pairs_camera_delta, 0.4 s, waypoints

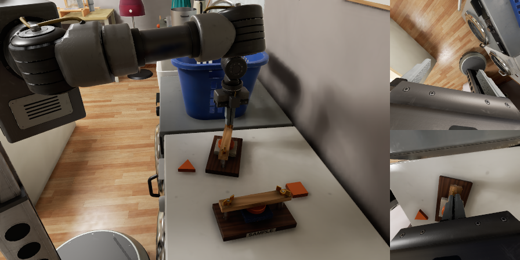R 124 -32 941, 1 83 55, 97 -13 18, 2. L -485 -548 1161, 1 83 55, 67 41 -62, 110. Base. Camera 1450, -1 -83 -55

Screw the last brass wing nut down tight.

R: position x=+0 y=+0 z=+0 rotation rx=+0.4 ry=+47.9 rz=+31.9 grip=-2 | L: position x=+0 y=+0 z=+0 | base forward=+0 left=+0 turn_left=+0.0
